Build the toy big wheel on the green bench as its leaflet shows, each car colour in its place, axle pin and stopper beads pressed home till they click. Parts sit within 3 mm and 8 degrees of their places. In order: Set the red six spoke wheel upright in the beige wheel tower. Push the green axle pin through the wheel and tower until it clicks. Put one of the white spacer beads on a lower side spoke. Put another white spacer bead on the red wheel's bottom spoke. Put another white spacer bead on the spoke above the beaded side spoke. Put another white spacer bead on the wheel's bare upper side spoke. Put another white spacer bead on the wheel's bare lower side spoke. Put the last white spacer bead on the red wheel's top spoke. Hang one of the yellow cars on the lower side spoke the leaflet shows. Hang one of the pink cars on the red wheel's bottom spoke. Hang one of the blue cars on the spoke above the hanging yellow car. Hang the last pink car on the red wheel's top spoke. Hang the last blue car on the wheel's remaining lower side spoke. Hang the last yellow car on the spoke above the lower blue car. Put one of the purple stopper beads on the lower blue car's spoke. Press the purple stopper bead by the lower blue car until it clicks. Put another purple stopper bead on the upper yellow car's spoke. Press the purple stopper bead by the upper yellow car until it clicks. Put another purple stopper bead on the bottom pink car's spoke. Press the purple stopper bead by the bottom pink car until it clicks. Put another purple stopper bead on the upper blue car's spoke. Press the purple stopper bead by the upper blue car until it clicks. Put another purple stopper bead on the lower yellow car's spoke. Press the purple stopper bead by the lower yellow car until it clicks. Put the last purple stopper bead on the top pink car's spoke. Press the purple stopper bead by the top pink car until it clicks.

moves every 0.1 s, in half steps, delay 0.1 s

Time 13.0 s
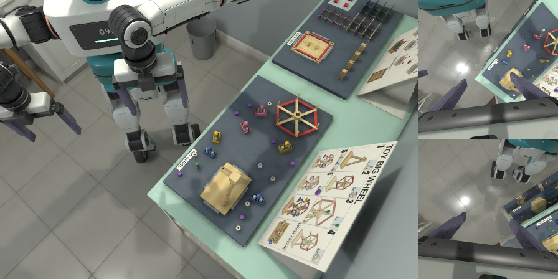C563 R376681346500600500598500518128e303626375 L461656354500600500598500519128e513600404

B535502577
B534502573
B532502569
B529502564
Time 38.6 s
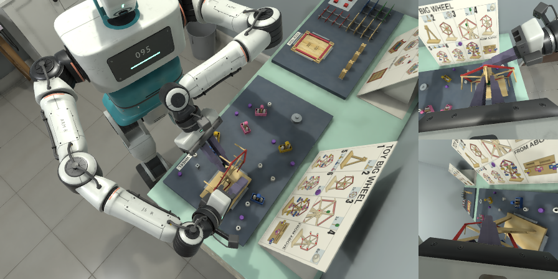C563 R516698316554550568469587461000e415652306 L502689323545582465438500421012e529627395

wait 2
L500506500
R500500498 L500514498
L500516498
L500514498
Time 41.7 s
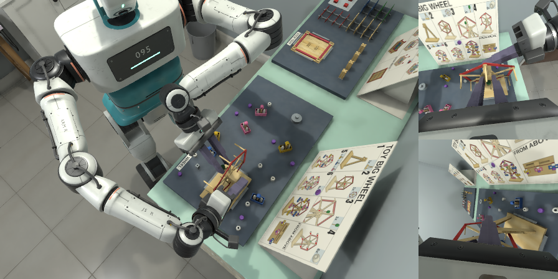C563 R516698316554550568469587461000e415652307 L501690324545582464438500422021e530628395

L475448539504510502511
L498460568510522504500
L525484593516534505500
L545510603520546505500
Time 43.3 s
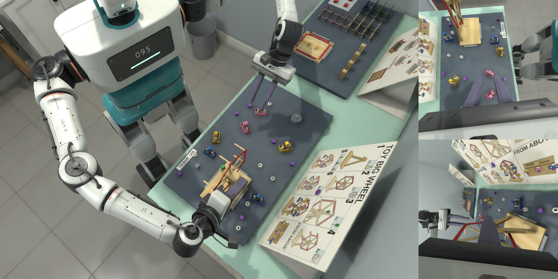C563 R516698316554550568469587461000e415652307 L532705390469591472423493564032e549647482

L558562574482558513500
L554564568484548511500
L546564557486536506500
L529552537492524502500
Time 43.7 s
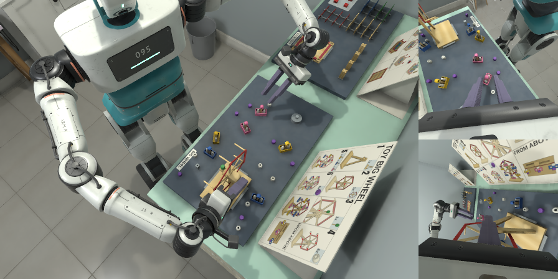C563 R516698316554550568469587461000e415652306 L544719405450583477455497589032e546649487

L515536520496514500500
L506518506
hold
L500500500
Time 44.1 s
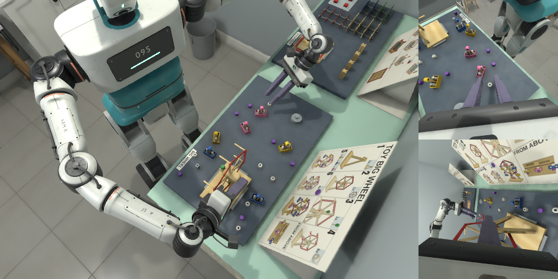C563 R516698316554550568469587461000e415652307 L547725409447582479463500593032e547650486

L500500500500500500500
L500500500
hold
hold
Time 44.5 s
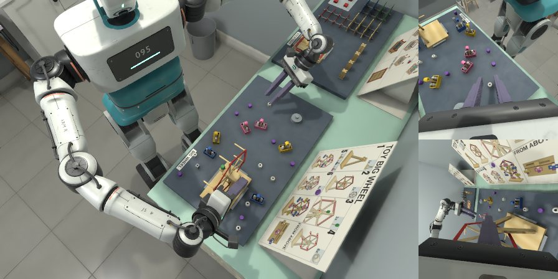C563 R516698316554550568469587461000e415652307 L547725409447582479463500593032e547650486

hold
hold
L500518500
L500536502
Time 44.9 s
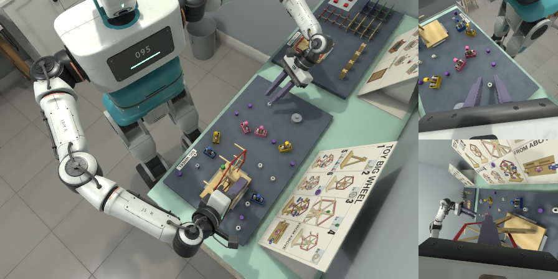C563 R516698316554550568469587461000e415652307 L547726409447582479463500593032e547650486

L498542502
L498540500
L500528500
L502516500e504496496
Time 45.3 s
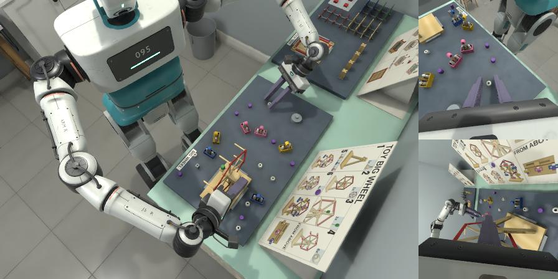C563 R516698316554550568469587461000e415652307 L547735409447582479463500593032e547652484

L500508500
hold
hold
L500500500500500500468
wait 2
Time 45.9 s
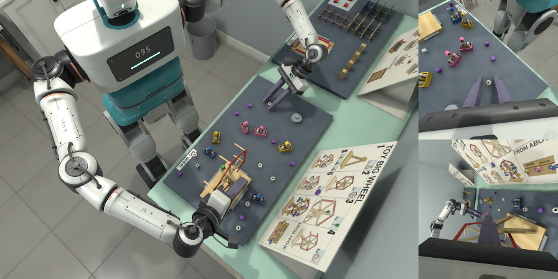C563 R516698316554550568469587461000e415652306 L547736410447582479463500593032e548652484

hold
hold
hold
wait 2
L500482498
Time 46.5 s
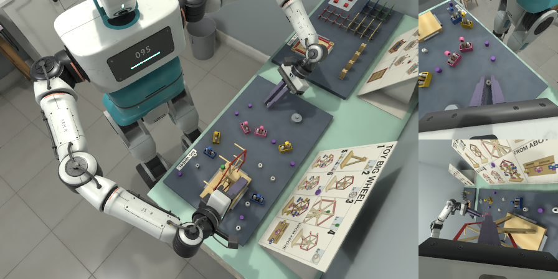C563 R516698316554550568469587461000e415653306 L547736410447582479463500593015e548652484

L496464494502504500500
L475446477510516496500
L455436459518528491500
L448442454522536485500
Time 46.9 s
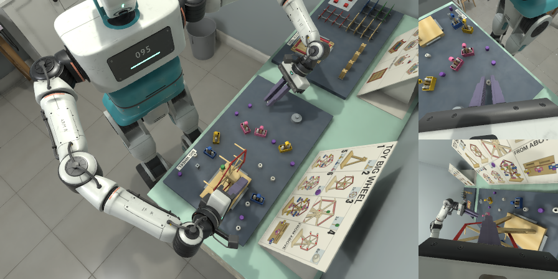C563 R516698316554550568469587461000e415653307 L545729407447583484468498595015e548651482

L452452454521538479500
L461460457519538473500
L467464459515538469500
L471468459511536466500e511476406
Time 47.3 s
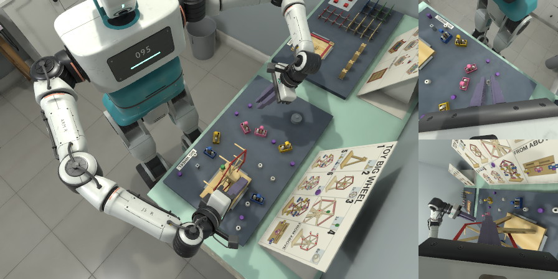C563 R516698316554550568469587461000e415653307 L536719398458590509491486599015e554650464

L475470459509534464500e503470406
L479474457505532462500
L481476457501532460500
L481478455495530460500e485466420
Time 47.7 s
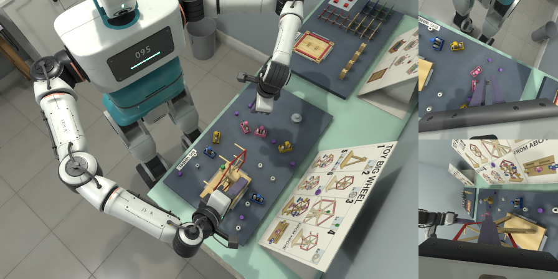C563 R516698316554550568469587461000e415653307 L529711388493597525515476596015e555644443

L479482455493528460500e477450421
L478484453491528462500e471448423
L478488451487528462500e464448425
L474492449483528463500e458450427
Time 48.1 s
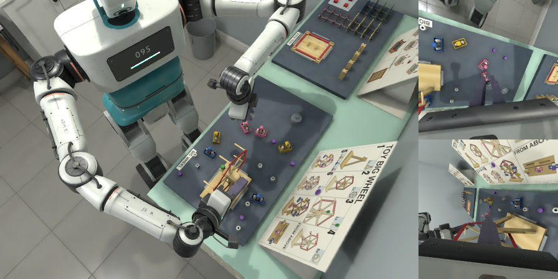C563 R516698316554550568469587461000e415652307 L524707377528594518528474592015e551634425

L472494449481528465500e450452428
L468498449481526467500e446466426
L464502447479528467500e439482424
L460506445477528469500e427478424
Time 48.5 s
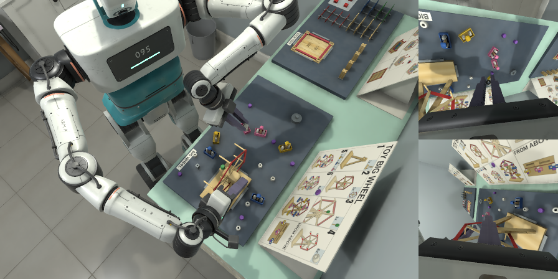C563 R516698316554550568469587461000e415652307 L518705366555583497540476588015e540625408

L456508441475530471500e417484425
L454512435475530473500e422504429
L458516435477526479500e430520440
L478514445484518487500
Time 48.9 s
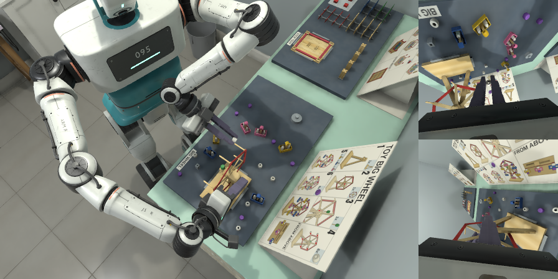C563 R516698316554550568469587461000e415652307 L509707353570565469554480582015e523623391

L497508460492512492500
L503502480496508496500
hold
hold
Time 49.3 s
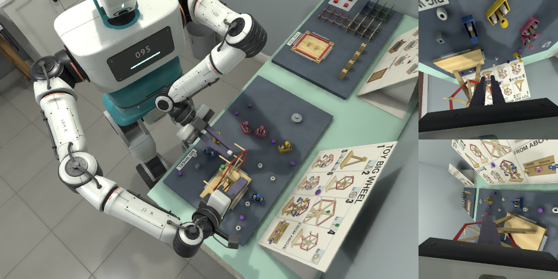C563 R516698316554550568469587461000e415652307 L507709344571556457561483577015e516625386

hold
hold
L504502498
L506502496
L506502496
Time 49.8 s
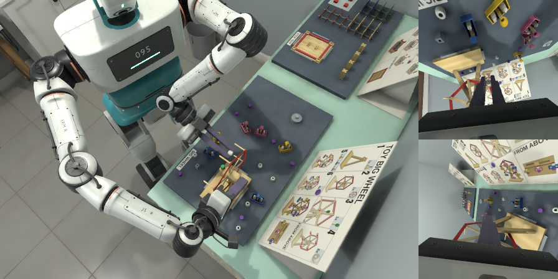C563 R516698316554550568469587461000e415652307 L507709343571556457561483577015e517625386

L506500496
L508500494
L510500494
L514500490
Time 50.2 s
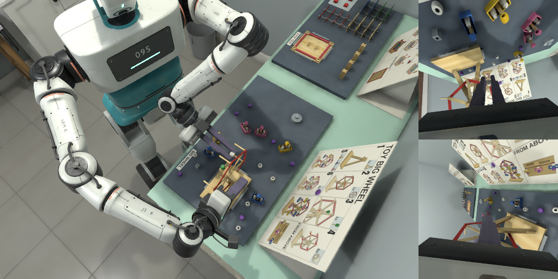C563 R516698316554550568469587461000e415652307 L509709342571556457561483577015e517625387

L520500485
L523500481
L523500481
L518498485
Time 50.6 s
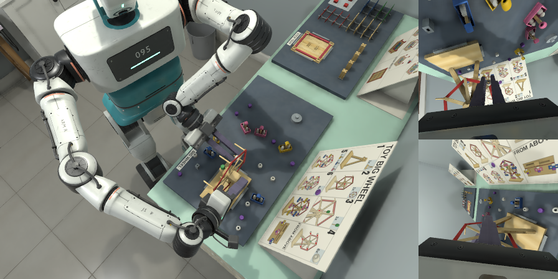C563 R516698316554550568469587461000e415652307 L513709339571556457561483577015e519624388

L510498492
L504500498
hold
hold
L500500500500500500510
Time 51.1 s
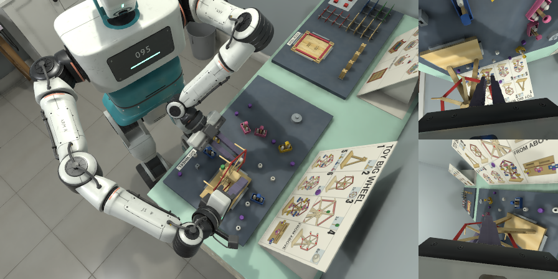C563 R516698316554550568469587461000e415652307 L515709337571556457561483577015e521624389

L500500500500500500508
hold
hold
hold
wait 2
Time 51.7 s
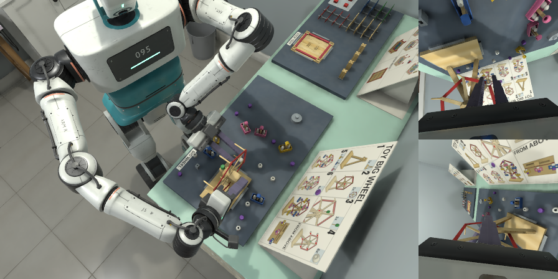C563 R516698316554550568469587461000e415652307 L515709337571556457561483577023e521624389

hold
L486500510
L473500521
L459500529498498506500
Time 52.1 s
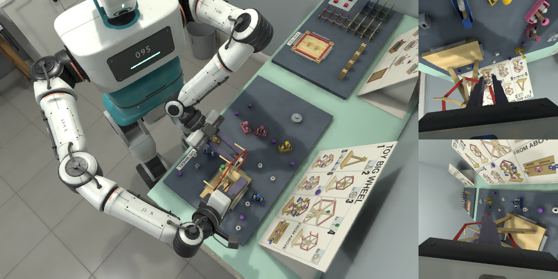C563 R516698316554550568469587461000e415652307 L513709339571556457561483577023e520624389

L449504534494498514509
L449512530489494532500
L455518519486488548500
L460520511486486556500
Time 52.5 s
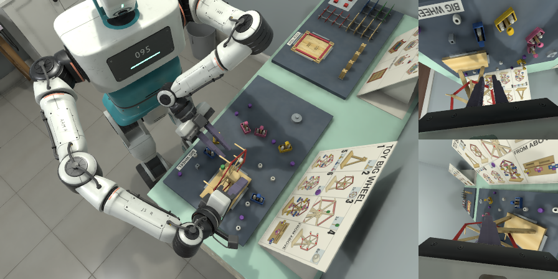C563 R516698316554550568469587461000e415652307 L502711345561565455560499580023e521625389

L462518509488484558500
L464516509492482560500
L466516509496482560500
L466516509498480558500
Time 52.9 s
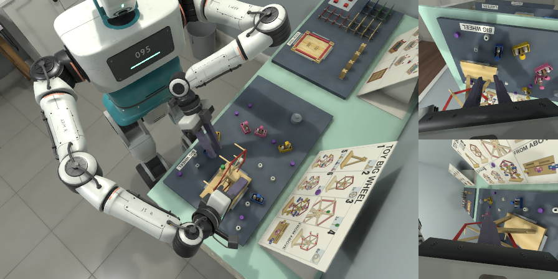C563 R516698316554550568469587461000e415652307 L494715347533583456542529586032e535630400

L464514509502478556500
L466514509506478556500
L466514509508476556500
L466512509512476556500
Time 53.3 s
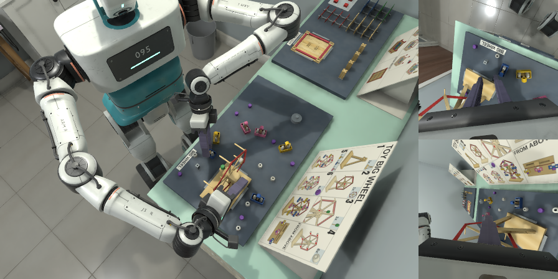C563 R516698316554550568469587461000e415652307 L486718349502592461511539591032e546638414

L466512509516476556500
L466514511518476553500
L464516511522478551500
L466518511524480547500
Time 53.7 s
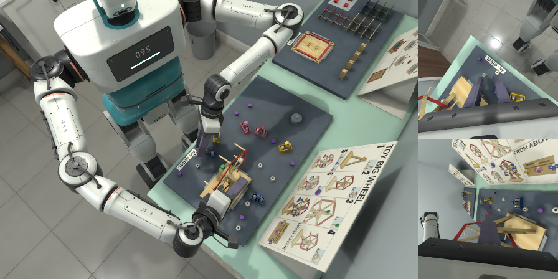C563 R516698316554550568469587461000e415652307 L479721352470590470479525595032e551648424

L470518511523482543500
L478518509517486531500
L488516504511492518500
L494510502506496508500
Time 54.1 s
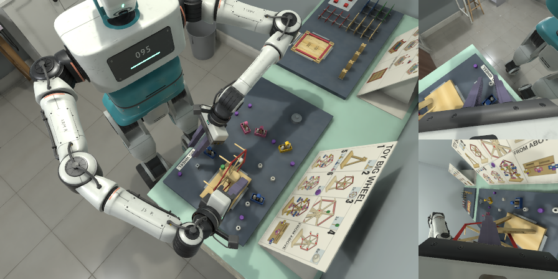C563 R516698316554550568469587461000e415652307 L473725354448583478463502593032e552656428

hold
hold
hold
hold
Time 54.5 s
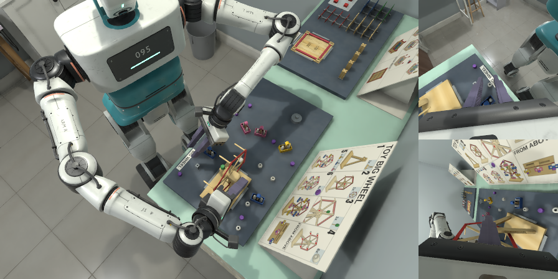C563 R516698316554550568469587461000e415652307 L473726354447582479462500593032e552658428

hold
hold
hold
hold
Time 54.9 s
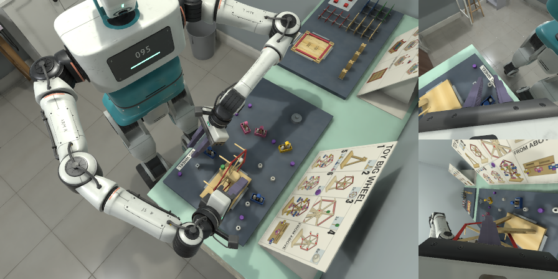C563 R516698316554550568469587461000e415652307 L473726354447582479462500593032e552658428

hold
hold
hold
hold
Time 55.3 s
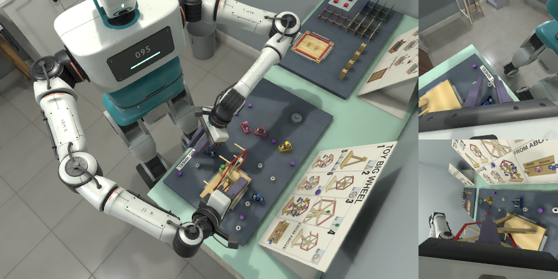C563 R516698316554550568469587461000e415652307 L473726354447582479462500593032e552658428

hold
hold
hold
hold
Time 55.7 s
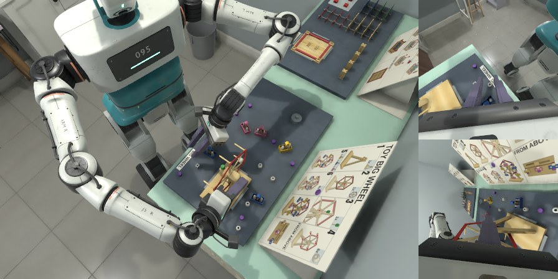C563 R516698316554550568469587461000e415652307 L473726354447582479462500593032e552658428

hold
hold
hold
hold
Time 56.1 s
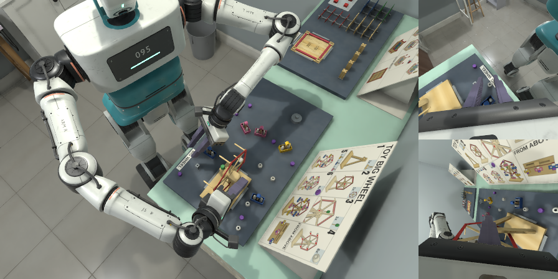C563 R516698316554550568469587461000e415652307 L473726354447582479462500593032e552658428

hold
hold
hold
L500518502e500502500
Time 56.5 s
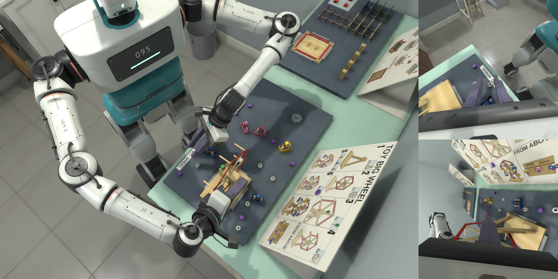C563 R516698316554550568469587461000e415652307 L473726354447582479462500593032e552658428

L500536502e498510498
L500540500
L500538500
L500528500
